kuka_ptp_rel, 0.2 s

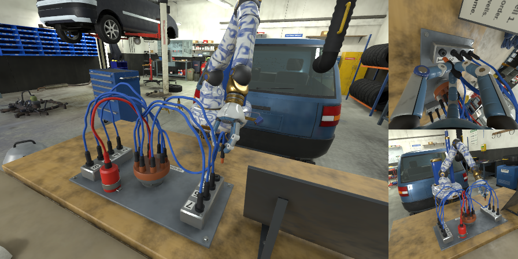R joints -62 29 -35 122 -10 6 58, 521 205 157, 54 1 -84, 81 -26 52, 9, tips 0 -12 144, 11 5 144, -12 6 145. Torso joints 584. Base. Camera 1009 313 432, -84 -37 -39, -41 91 3

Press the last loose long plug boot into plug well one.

PTP_REL {A1 0.10, A2 3.22, A3 -0.49, A4 0.10, A5 0.19, A6 -3.60, A7 0.55}
GRIP(0.0)
